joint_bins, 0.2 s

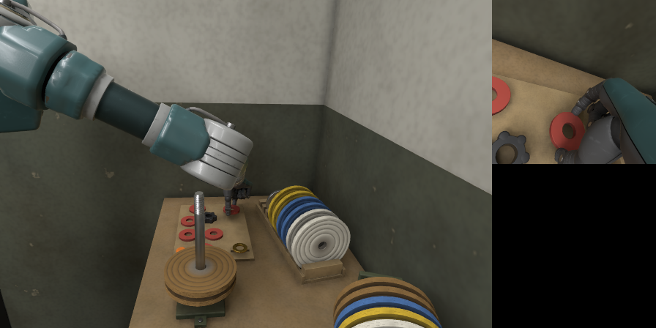R joints 61 21 -96 76 52 -33 26, 559 70 37, -4 4 -100, 71 70 0, 33, tips 15 13 124, 15 78 125, 6 45 64, -10 42 58, -21 41 53. Torso joints 776. Base. Camera 135 -718 527, 48 80 -36, 86 -50 4

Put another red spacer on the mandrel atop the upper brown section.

137 138 126 144 142 124 121 46 128 128 128 128 128 128 128 128 128 128 128 128 128 128 128 129 128 128 128
